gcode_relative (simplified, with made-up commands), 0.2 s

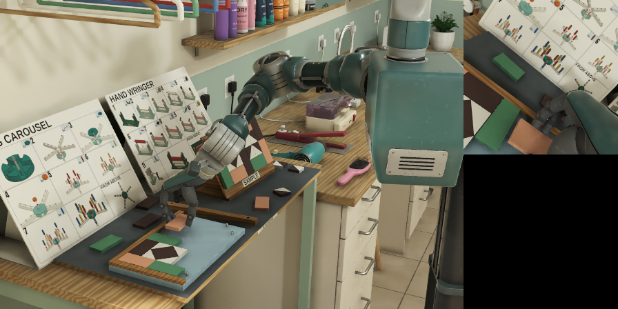R 513 -123 944, 2 0 -100, 94 -33 2, 31, tips 15 21 125, 25 67 126, 6 67 125, -10 42 56, -22 42 51. Base. Camera 245 1249 1609, 10 -93 -34, -99 -11 1

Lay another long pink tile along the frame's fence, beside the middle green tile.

G91 G1 X1.4 Y-1.1 Z-11.0 A0.0 B0.0 C0.0 S16.4
M100 (thumb) -1.0 -0.1 0.1
M100 (ring) 0.4 1.1 -0.6
